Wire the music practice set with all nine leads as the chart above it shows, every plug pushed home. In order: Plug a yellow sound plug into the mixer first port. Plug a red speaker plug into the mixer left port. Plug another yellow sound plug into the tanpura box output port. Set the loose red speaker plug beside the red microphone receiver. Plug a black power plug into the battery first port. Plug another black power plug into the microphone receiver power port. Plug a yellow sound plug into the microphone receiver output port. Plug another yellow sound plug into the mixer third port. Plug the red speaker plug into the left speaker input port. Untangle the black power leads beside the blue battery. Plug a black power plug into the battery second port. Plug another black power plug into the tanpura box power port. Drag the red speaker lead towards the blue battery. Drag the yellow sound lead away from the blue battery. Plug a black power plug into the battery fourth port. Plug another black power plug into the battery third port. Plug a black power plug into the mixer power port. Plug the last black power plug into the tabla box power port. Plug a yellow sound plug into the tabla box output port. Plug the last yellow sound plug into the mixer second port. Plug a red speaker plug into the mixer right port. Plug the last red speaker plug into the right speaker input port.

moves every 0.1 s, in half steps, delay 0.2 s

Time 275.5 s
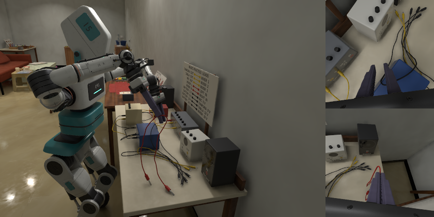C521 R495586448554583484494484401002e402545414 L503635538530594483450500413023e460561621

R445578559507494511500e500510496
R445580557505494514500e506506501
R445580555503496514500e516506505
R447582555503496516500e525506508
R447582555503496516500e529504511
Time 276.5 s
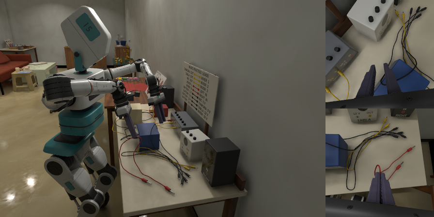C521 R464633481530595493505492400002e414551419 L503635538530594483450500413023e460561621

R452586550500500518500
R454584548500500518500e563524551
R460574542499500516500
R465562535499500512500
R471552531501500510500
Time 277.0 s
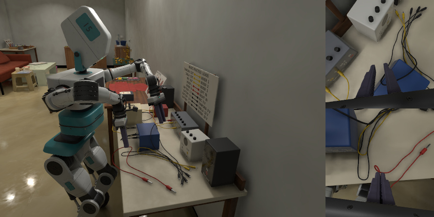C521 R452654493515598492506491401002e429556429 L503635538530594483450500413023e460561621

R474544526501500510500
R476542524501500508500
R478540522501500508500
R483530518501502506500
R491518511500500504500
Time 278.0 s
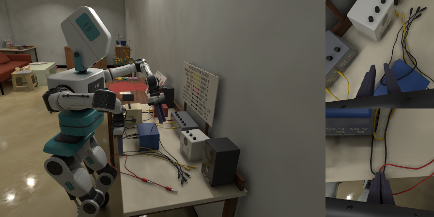C521 R442671503504600492507492401002e442568442 L503635538530594483450500413023e460561621

R513500491500488500500
R530502481500474500500e491490487
R542502474500464500500
R546502470498458500500
R540504472498464498500
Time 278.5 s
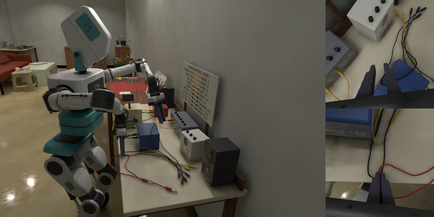C521 R447672500504600493520492402002e441567441 L503635538530594483450500413023e460561621

R530504481500474498500
R517502490500486500500
R506502495
hold
hold
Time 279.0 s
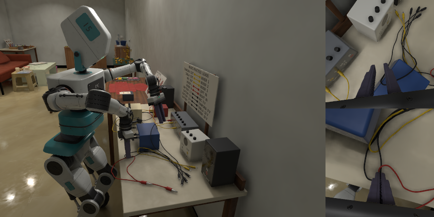C521 R454672495506600494544492410002e438567436 L503635538530594483450500413023e460561621

hold
hold
hold
R500504500500500500519
hold
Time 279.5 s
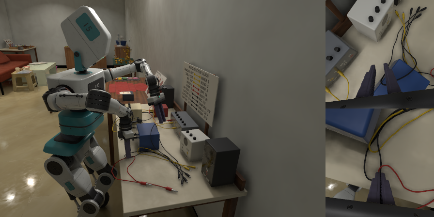C521 R454672495506600494544492410002e438567436 L503635538530594483450500413023e460561621

R500502498
hold
hold
R504482502500504498500
R512458499500506498500
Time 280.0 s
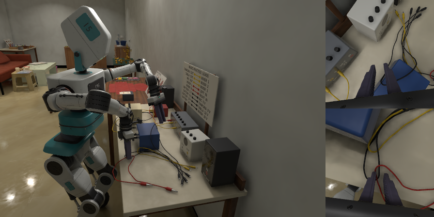C521 R455672495506600494544492410021e438567436 L503635538530594483450500413023e460561621

R547448492502516498500
R589452484506530495500e490480495
R617464480507540493500
R627478479505544492500
R628488477505544490500
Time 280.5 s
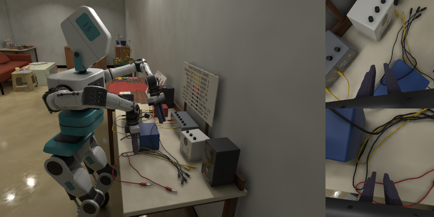C521 R472661492509600496523494403021e435562434 L503635538530594483450500413023e460561621

R628492477505544490500e525514534
R630492474503544490500
R630492476501544488500
R626494475501542488500
R620494477501540488500e532530569
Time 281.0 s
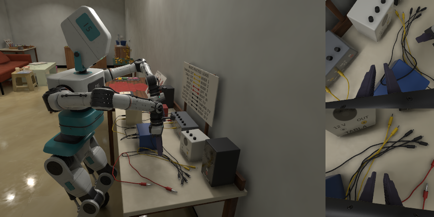C521 R504658486514599495485497401021e440566441 L503635538530594483450500413023e460561621

R595496482499532488500
R565496488499522490500
R536500493499512494500
hold
hold
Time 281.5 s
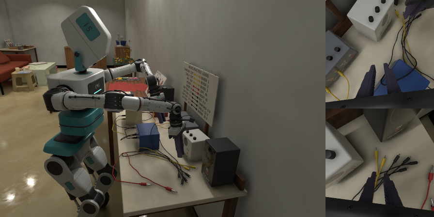C521 R529656481519598491456500410021e448574457 L503635538530594483450500413023e460561621

hold
R502516500498500498504
R504532500
R504542500500500500500
R504544498
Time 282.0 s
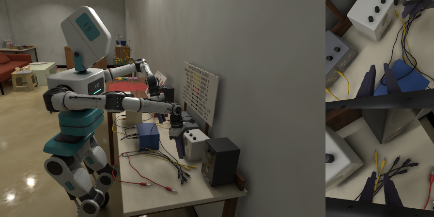C521 R530659481520597490456500410022e449576459 L503635538530594483450500413023e460561621

R502540500
R502534500
R500528500
R500524500
R500514500
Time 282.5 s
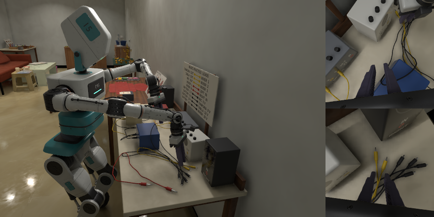C521 R531669480520597490456500410025e450583461 L503635538530594483450500413023e460561621

hold
hold
hold
R500500500500500500475
hold
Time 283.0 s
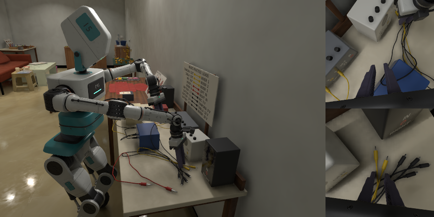C521 R531672481520597490456500410025e450585461 L503635538530594483450500413023e460561621

hold
hold
hold
hold
hold
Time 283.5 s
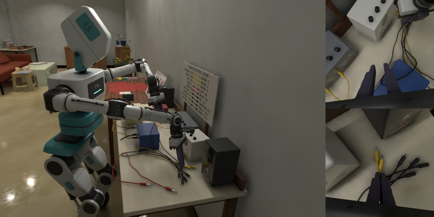C521 R531672481520597490456500410003e450585461 L503635538530594483450500413023e460561621

hold
R504494496
R509486489500504500500
R512478481500512500500
R513476471500522500500
R513476463500532500500
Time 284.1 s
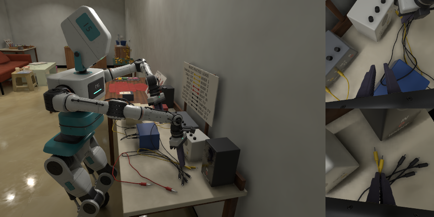C521 R532670479520597490454500411003e450585462 L503635538530594483450500413023e460561621

R511476461498536500500
R511478463498534500500
R509482467498528500500
R506488477500520500500
hold
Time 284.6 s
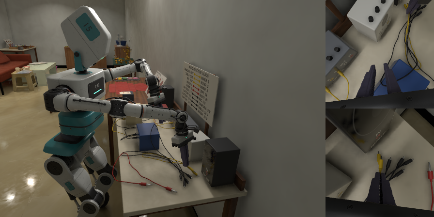C521 R535664470516597485432500427003e451586468 L503635538530594483450500413023e460561621

R500498498
R500500500498500500500
hold
hold
hold
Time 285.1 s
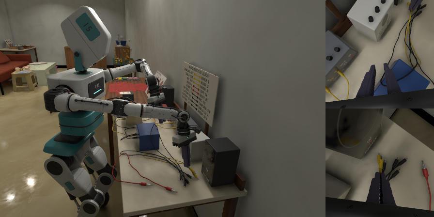C521 R535662467515597483425500433003e451588474 L503635538530594483450500413023e460561621

hold
hold
R505496488498500496500
R508494477497498490500
R509492469499498488500e491462422
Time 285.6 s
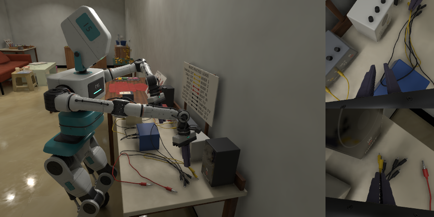C521 R535662467515597483426500433003e451588474 L503635538530594483450500413023e460561621

R507492467499498488500e489466441
R507490467497500488500
R509490465495500488500
R510486455495500486500
R511484445493502485500
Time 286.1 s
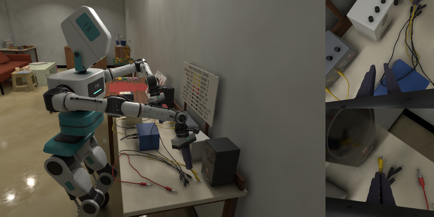C521 R538660459525595481426506432003e449580458 L503635538530594482450500413023e460561621

R514480434490502483500
R514480432490504483500
R512478431489506485500
R510476433489506487500
R508478437489508487500
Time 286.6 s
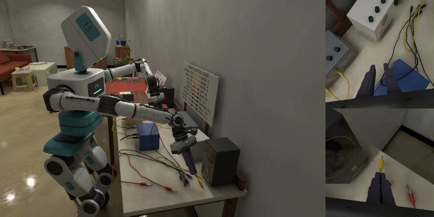C521 R541656444538588473427511433003e445575446 L503635538530594483450500413023e460561621

R507480441489508489500e492506479
R506484453489508493500e491512485
R504488459492508495500
R503488464492506495500
R501488466492506497500
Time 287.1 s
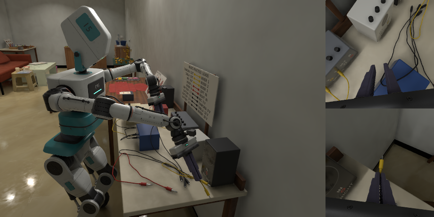C521 R543650427545581462423513437003e442575440 L503635538530594483450500413023e460561621

R501488470494506499500
R500492478496506498500
R501496488
hold
hold
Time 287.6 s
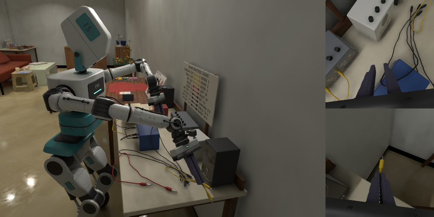C521 R543647419545577454420511441003e441576440 L503635538530594483450500413023e460561621

hold
hold
hold
R491496491498504502500
R480492482496508502500
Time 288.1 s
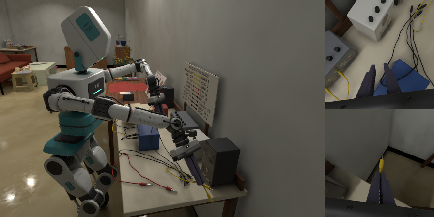C521 R544647418545577454420511441003e441576440 L503635538530594483450500413023e460561621

R472492476496510504500
R466492477499512506500
R464492479500514504500
R460492479500514504500
R452492476501516506500
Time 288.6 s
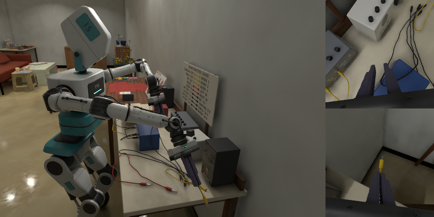C521 R538646414539577449416508447003e440574437 L503635538530594483450500413023e460561621

R441490471501518508500
R431488470503522508500
R425488471503524508500
R423490475505524508500
R424490479507524507500
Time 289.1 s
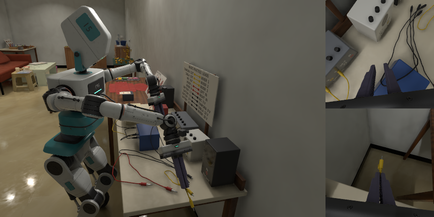C521 R523643407526579445408504462003e434570430 L503635538530594483450500413023e460561621

R426492482507522507500
R432494486507518505500
R445496491506516503500
R455496494506514501500
R459498496506512501500
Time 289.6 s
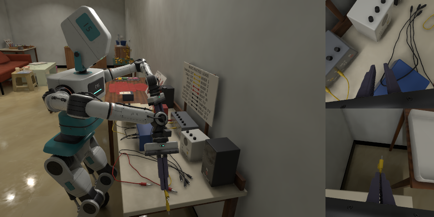C521 R501640401510584446402500482003e423566419 L503635538530594482450500413023e460561621

R462498497506510501500
R466498497504508502500
R474498498504508502500e485492491
R486500499
hold
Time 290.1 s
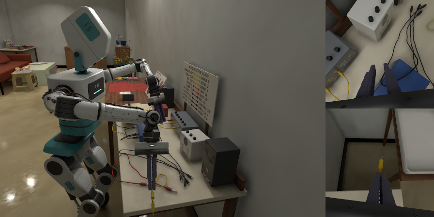C521 R491640400504586450400500492003e417565415 L503635538530594483450500413023e460561621

hold
hold
hold
hold
hold
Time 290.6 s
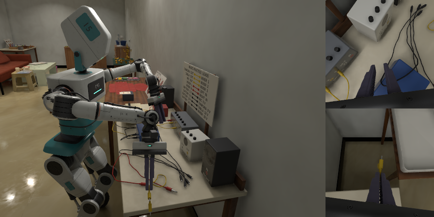C521 R490640400503587450400500494003e417565415 L503635538530594483450500413023e460561621

hold
R507484511502488500500
R514466525504476502500
R521448536508466503500
R526438546510458503500
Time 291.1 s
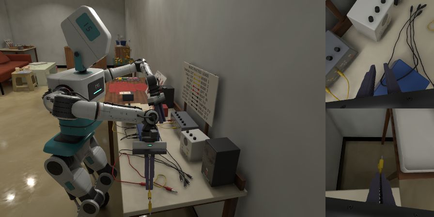C521 R491637402506587451401500487003e416564414 L503635538530594483450500413023e460561621

R527434552512454503500
R525432552510452505500
R520432548509450509500e495476507
R514434545507444511500e497474508
R499438530501436516500e488476503
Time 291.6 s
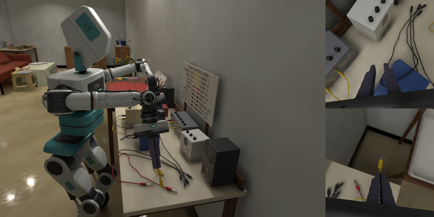C521 R497622413519591464412500452003e413560414 L503635538530594483450500413023e460561621

R481448512496432518500
R469460495489434517500
R465470487485440515500
R473480488487456511500
R483488491491472507500
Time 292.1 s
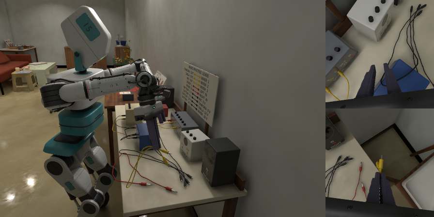C521 R495606419523594476455489411003e409555413 L503635538530594483450500413023e460561621

hold
R498498498
hold
hold
hold
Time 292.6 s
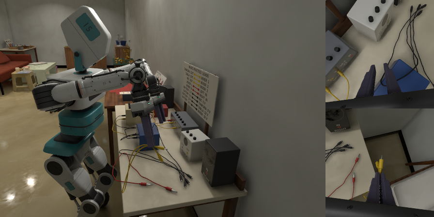C521 R491603417524594475478481404003e405555411 L503635538530594483450500413023e460561621

hold
hold
hold
hold
hold
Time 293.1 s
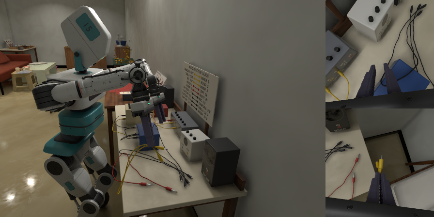C521 R491603417524594475478481405003e405555411 L503635538530594483450500413023e460561621

hold
hold
R500500500500498500500
hold
hold
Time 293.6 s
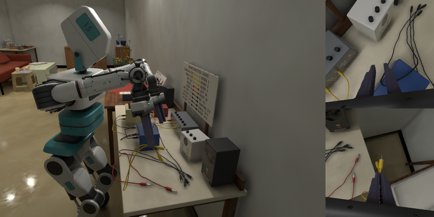C521 R491603417524594475477481405003e405555411 L503635538530594483450500413023e460561621

hold
hold
hold
hold
hold
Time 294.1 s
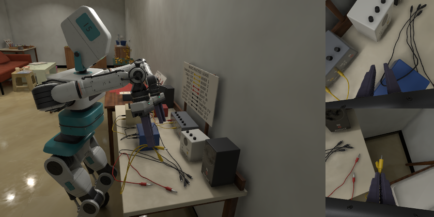C521 R491603417524594476478481404003e405555411 L503635538530594483450500413023e460561621

hold
hold
hold
hold
hold
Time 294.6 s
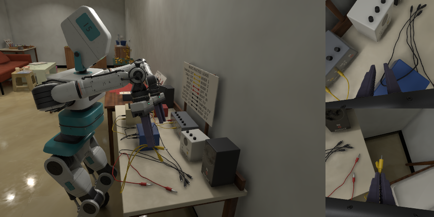C521 R491603417524594476478481404003e405555411 L503635538530594483450500413023e460561621

hold
hold
hold
hold
hold
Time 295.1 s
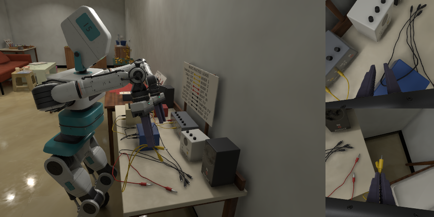C521 R491603417524594476478481404003e405555411 L503635538530594483450500413023e460561621

hold
hold
hold
hold
hold
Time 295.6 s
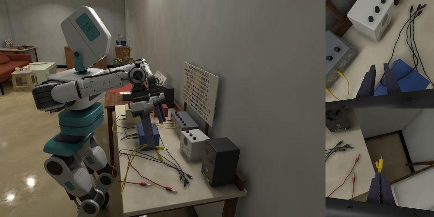C521 R491603417524594476478481404003e405555411 L503635538530594483450500413023e460561621

hold
R514516505502492500500
R533534509506484497500
R547548510508478495500
R551554512509474493500e512520499
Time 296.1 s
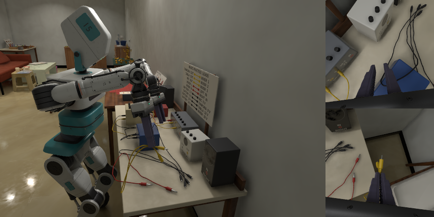C521 R492605418525594477481481404003e405556411 L503635538530594483450500413023e460561621

R553558513510474495500
R554558515510476495500
R554560515512480495500
R551560512510486497500
R547560512508490499500
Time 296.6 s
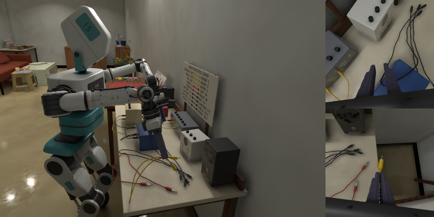C521 R506619421532594492502490400003e411562412 L503635538530594483450500413023e460561621

R547560512508492499500
R547562510508494497500
R545562510508496497500e539528527
R541562510506498497500
R539562509
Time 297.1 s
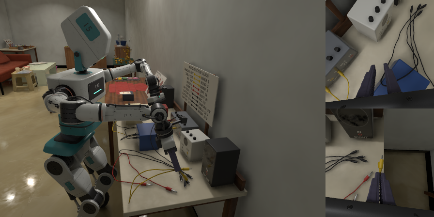C521 R520636424533594503512499401003e422571417 L503635538530594483450500413023e460561621

R535564507502498496500
R531564507499498494500
R527562506499500494500
R526562504497502494500
R524562504497502494500
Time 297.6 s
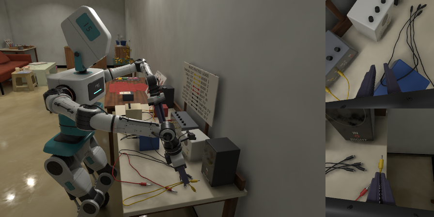C521 R531656427536593507514502401003e432583426 L503635538530594483450500413023e460561621

R520556504497500494500
R512544501
R504530500
R500514500500500498500
R500504500
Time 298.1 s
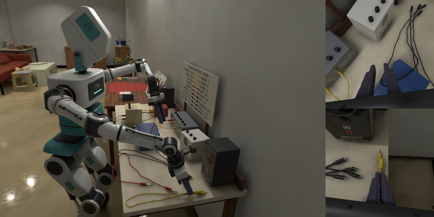C521 R535670428540592506514500401003e436591431 L503635538530594483450500413023e460561621

hold
hold
hold
R499500508500500500520e500492498
R497500514e500488496
